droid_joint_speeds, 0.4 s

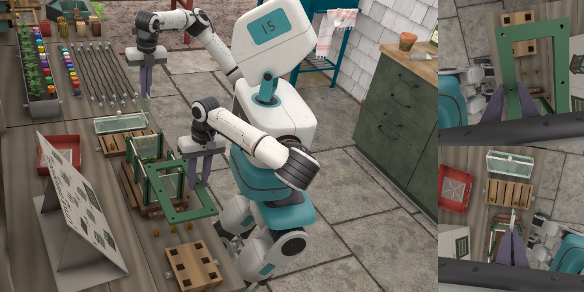R joints 137 30 -109 81 -52 103 -51, 447 -178 293, 0 -1 -100, -99 -16 0, 3. L joints 148 50 -119 119 -51 91 -21, 334 218 206, 0 0 -100, 99 17 0, 30. Torso joints 299. Base. Camera 614 1207 1079, -26 -77 -58, -96 24 11

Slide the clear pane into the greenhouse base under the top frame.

[0.11, -0.26, 0.13, 0.29, 0.25, -0.19, 0.52, 1.00, 0.00, 0.00, 0.00, 0.00, 0.00, 0.00, 0.00, 1.00, -0.001, 0.000, 0.000, 0.000]
